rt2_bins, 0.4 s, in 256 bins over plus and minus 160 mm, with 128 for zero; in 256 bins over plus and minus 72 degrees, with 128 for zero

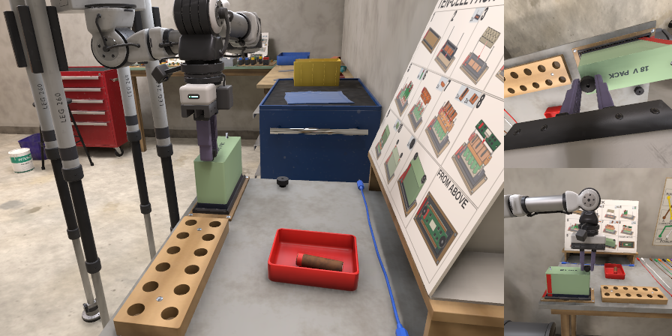R 762 -55 124, 0 0 -100, -65 76 0, 24. Camera 1273 -374 327, -72 59 -37, 64 77 -3

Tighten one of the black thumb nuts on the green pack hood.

0 127 128 129 128 128 132 231
